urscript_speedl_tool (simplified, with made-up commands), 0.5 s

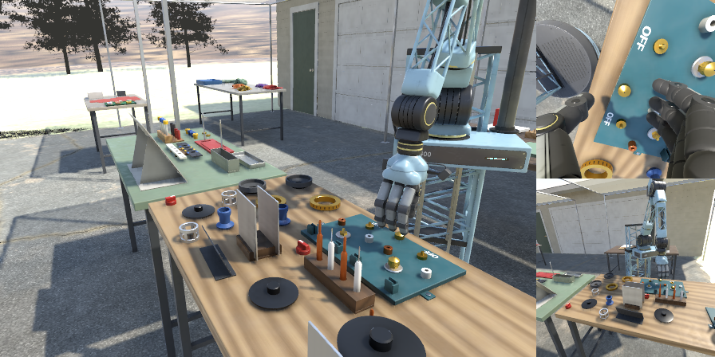R 343 428 875, -3 100 -4, -68 -5 -73, 86, tips 0 -62 176, 30 49 178, 0 48 178, -30 48 178. Base. Camera 1362, -1 33 94, 100 3 0

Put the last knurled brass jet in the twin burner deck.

speedl(in_tool([0.000, -0.001, 0.012, -0.03, -0.03, 0.60]), a=5)
rq_move(169)
set_thumb([0.000, 0.029, 0.000])
set_index([0.000, -0.021, 0.000])
set_middle([0.000, -0.022, 0.000])
set_ring([0.000, -0.021, 0.000])
set_base([0.000, 0.000, 0.000])
